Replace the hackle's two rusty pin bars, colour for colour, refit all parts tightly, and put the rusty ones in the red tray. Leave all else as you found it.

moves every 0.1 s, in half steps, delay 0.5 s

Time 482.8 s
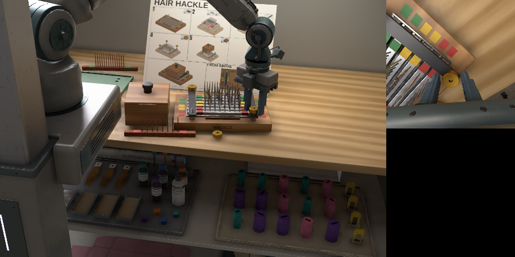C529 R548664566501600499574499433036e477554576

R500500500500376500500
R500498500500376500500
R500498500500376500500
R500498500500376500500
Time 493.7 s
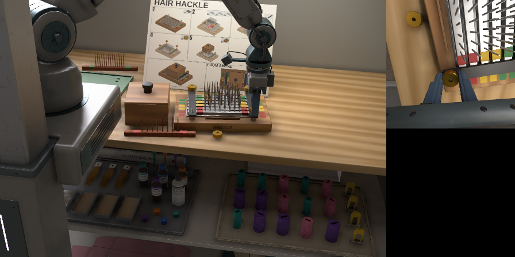C529 R549665566501600499518500598026e488543560

R497500500500624500500
R499500501500626500500
R499500501500616500500e483532527
R499500501500574500500
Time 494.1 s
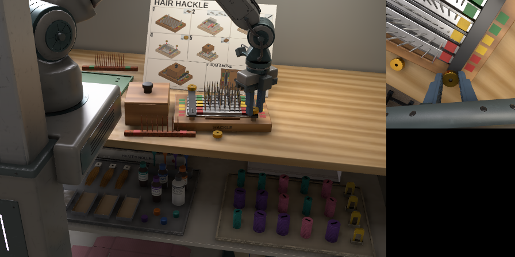C529 R549665566501600500588499547026e483547568

hold
R500500500501504501500
hold
hold
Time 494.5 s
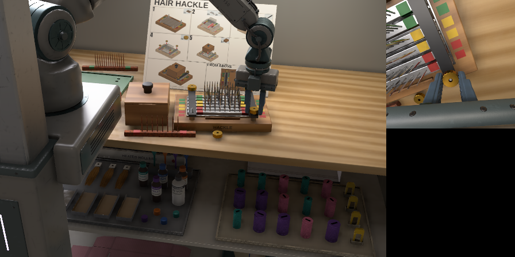C529 R549665566501600499587499451026e477554576

R500500500500500500510
hold
hold
hold
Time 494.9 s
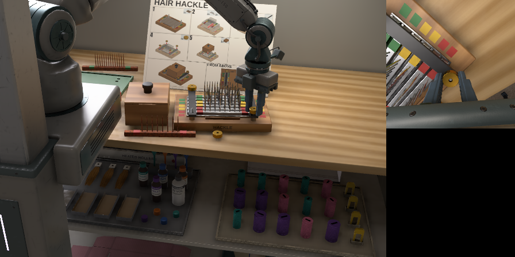C529 R548665566501600499574499433026e477555577

R500500500501492501500
R499500501500450500500
R500500500500404500500
R500500500500380500500
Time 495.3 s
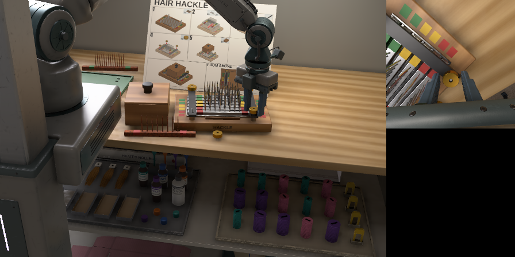C529 R548665566501600499574499433036e477555577

R501500499500376500500
R500500500500376500500e516476474
R499498501500376500500
R499498501500376500500
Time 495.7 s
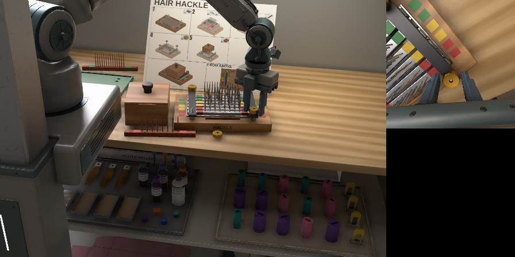C529 R548665566501600499592499462036e478553575

R500500500500376500500
R500500500500376500500
R500500500500376500500
R499498499500376500500
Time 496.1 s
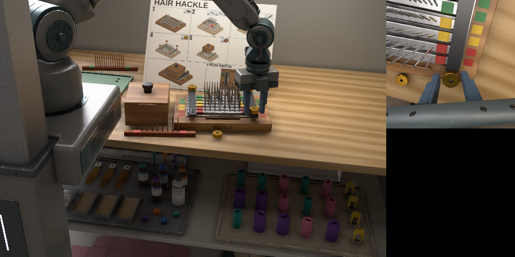C529 R548665566501600499592500538036e482549570

R499500499500376500500
R500500500500376500500
R500500500500376500500
R500500500500376500500
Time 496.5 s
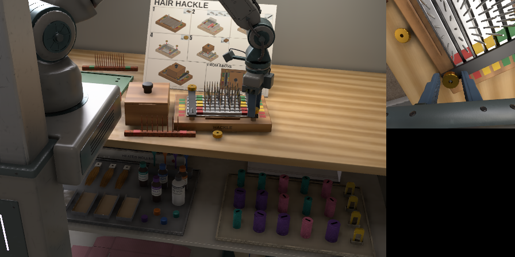C529 R548665566501600499527500596036e486544563

R500500500500376500500
R500498500500376500500e519494465
R500498500500378500500
R499500501500378500500
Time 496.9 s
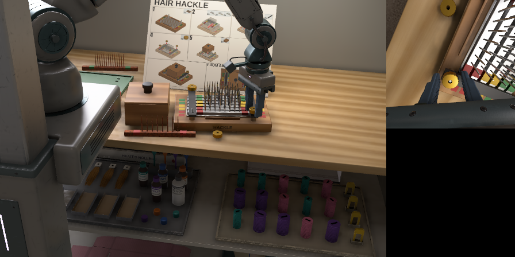C529 R548665566501600499433501574036e492540552

R500500500500376500500
R500500500501376499500
R500500500501376499500
R499500499500376500500
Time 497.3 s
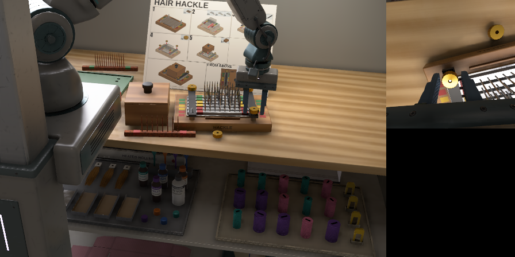C529 R548665566500600499400500493036e497539544

R500500500499384499500
R500500500500426500500
R500500500500472500464
hold
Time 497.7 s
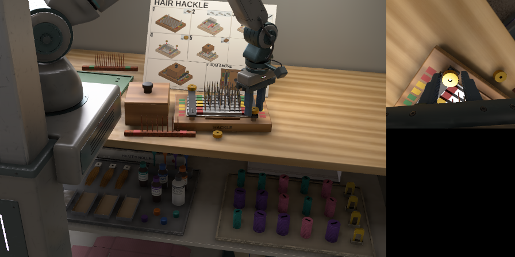C529 R548666566501600500434500425036e500539537

hold
hold
R500500500500510500500
R500500500500550500500
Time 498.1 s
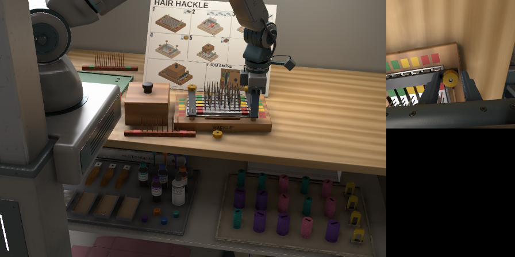C529 R548666566500600499495499400036e504540530

R500500500500592500500
R500500500500614500500
R500500500500618500500
R499500499500620500500
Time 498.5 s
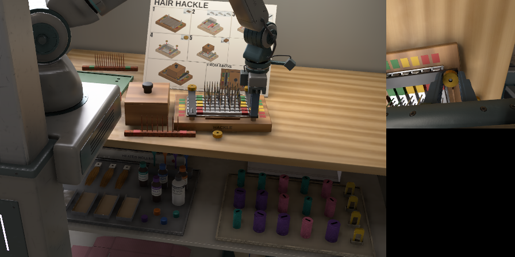C529 R548666566501600499493499400026e504540530

R499500499500620500500e476498546
R499500499500620500500
R499500499500618500500
R497500500500618500500
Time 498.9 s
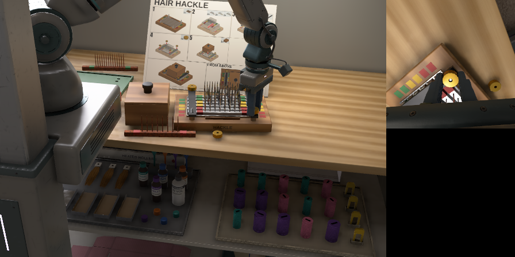C529 R548666566500600499435500424026e502539535

R496500499500620500500
R496500499500620500500
R496500499501620501500
R496500499500620503500
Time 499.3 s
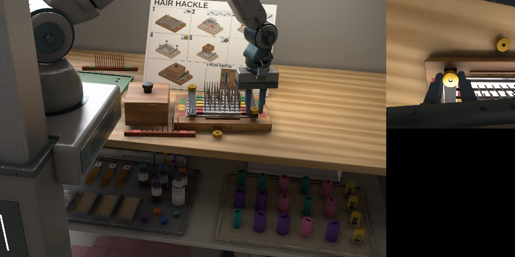C529 R549665566501600500401501511026e496539546

R496500499500620503500
R496500499500620503500
R496500499501620501500
R496500499501622501500e474522542
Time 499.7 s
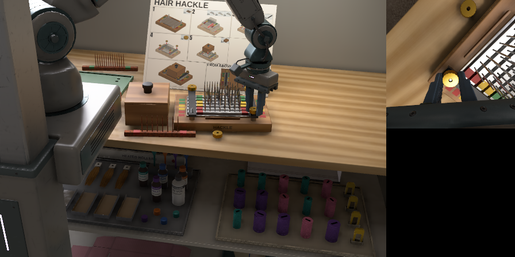C529 R549665566501600500444501583026e491540554

R496500499500622500500
R497500500500620500500
R496500502501620501500
R497500500501622501500
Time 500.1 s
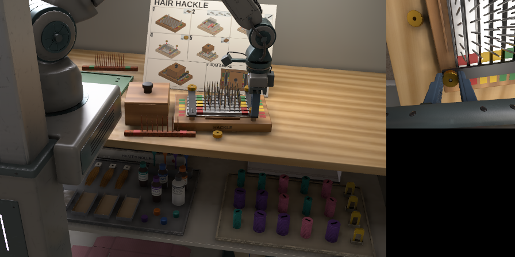C529 R549665566501600499526500596026e487543562

R497500500500622500500
R497500500499622501500
R499500501500624500500
R499500499500624500500
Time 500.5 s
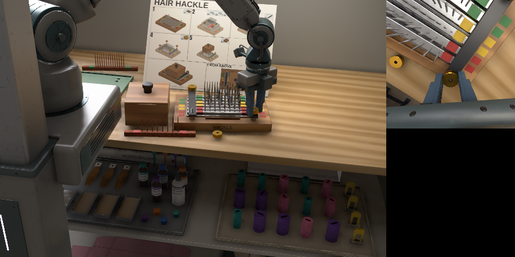C529 R549665566501600499585499552026e483547568

R499502499500622500500
R499502499500622500500e484528523
R500502500500616500500
R500500500500574500500
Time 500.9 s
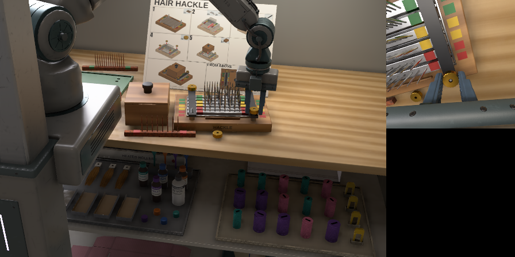C529 R549665566501600499595499469027e479552574

hold
hold
hold
R500500500500502500514
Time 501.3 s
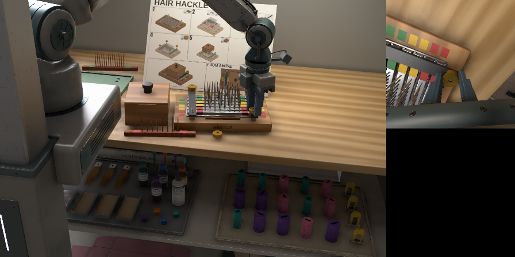C529 R548665566501600499530499405027e475558579

hold
hold
hold
R501490499500498500500
R500472500500492500500
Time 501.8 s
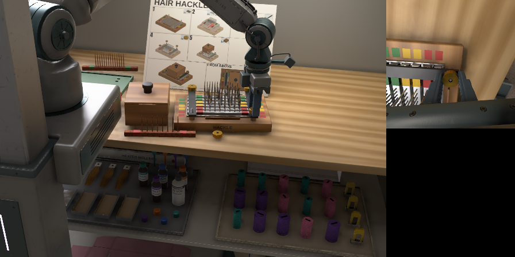C529 R548665566501600500517499402026e475559580

R497460492500472500500
R491462480500442500500e494462489
R483480462500424500504
R474502446500420500500
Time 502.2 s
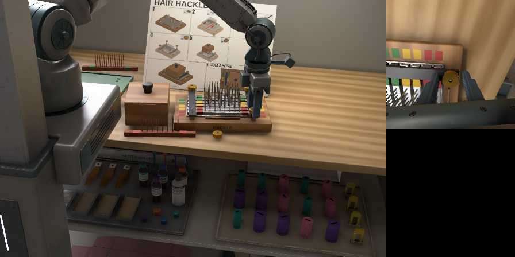C529 R549664566501600500517499401040e475559580

R463518443500418500500
R450524454500410500500
R434528474500402500500
R418528491499402501500
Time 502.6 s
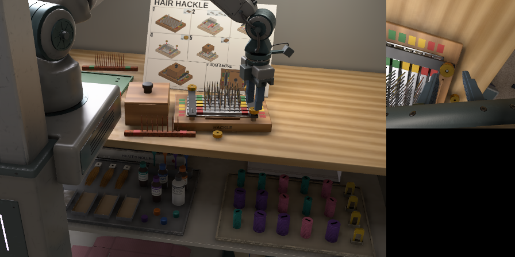C529 R547658563501600500544499410040e474553578

R417524504499414501500
R435518511500436500500
R459512508500462500500e490488499
R482504505500484500500
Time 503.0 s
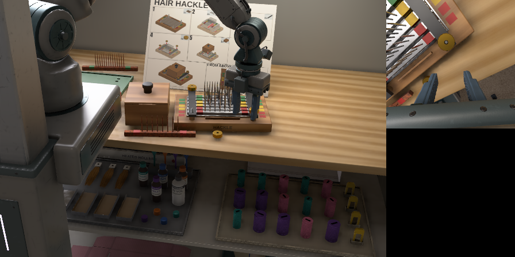C529 R539662553501600500588499453044e476545573

hold
hold
hold
hold
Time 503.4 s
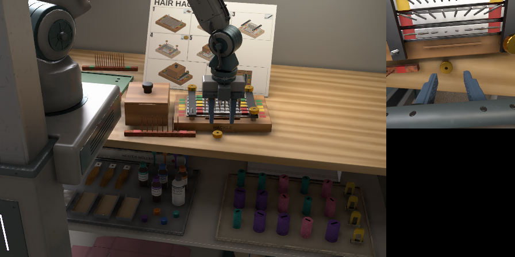C529 R523667554501600500600499508044e473536569

R501516499
R501534499
R500546500
R500546500
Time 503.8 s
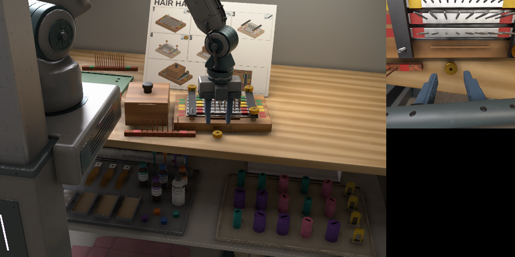C529 R522667554501600500600499510044e473536569

R500536500
R501522501
R500510500
hold
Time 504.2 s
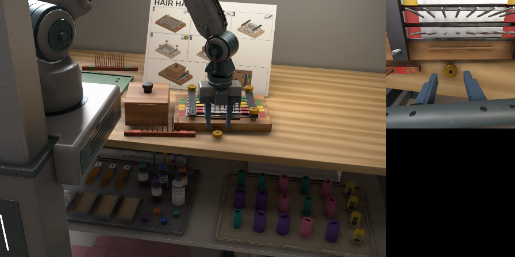C529 R523672554501600499600499509044e476540569

R500500500
R499500501500500500460
R499500501500500500460
R500500500500500500471
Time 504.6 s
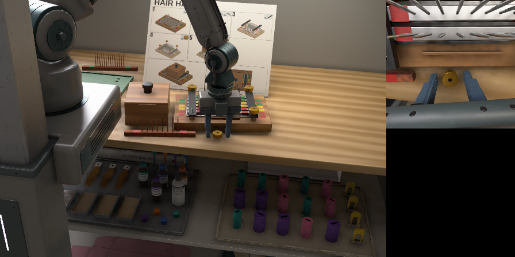C529 R523678554501600499600499509044e479544570

hold
hold
hold
R500478500
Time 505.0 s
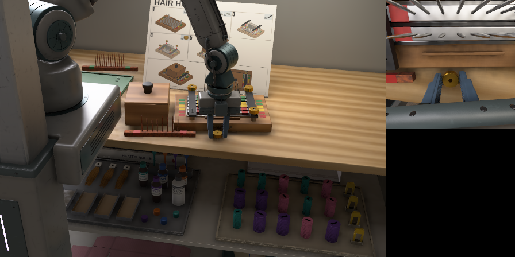C529 R523678554501600500600499509026e479544570

R497454500
R489432506
R482428510500494500500
R483448512499464501500
R489474506499430501500
R493490504500412500500
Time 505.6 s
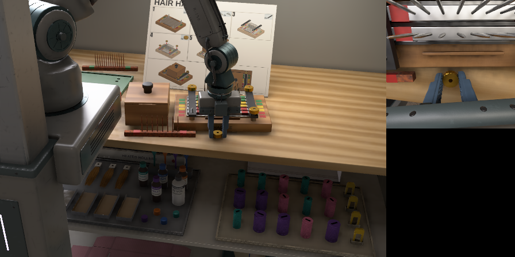C529 R523675554501600500600499509026e477541569

R493492504500406500500
R492490506500404500500
R490492507500404500500
R490492507500406500500
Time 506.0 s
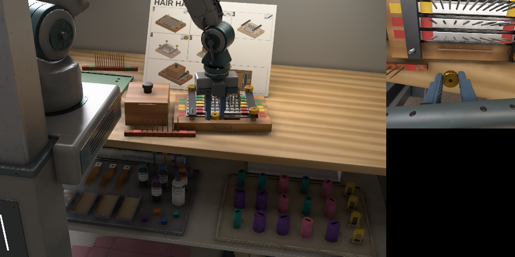C529 R520663556501600499596500526026e471532567

R489494506500406500500
R489494506500404500500
R489494506500404500500
R489494509500404500500
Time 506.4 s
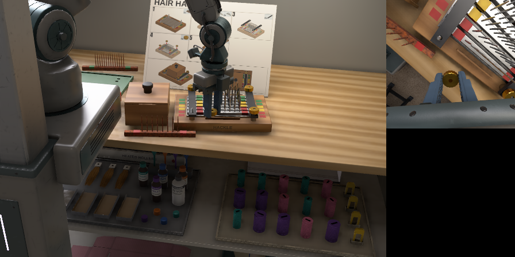C529 R518661557501600499558500581026e473527560

R488494507500404500500
R488494507500404500500
R486496509500406500500e504492484
R486498509500406500500
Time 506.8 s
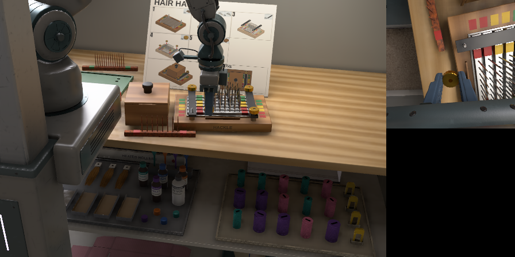C529 R516661558501600499501501600026e475524556

R486498509500404500500
R486496506500404500500
R486496509500406500500
R485496510499406499500
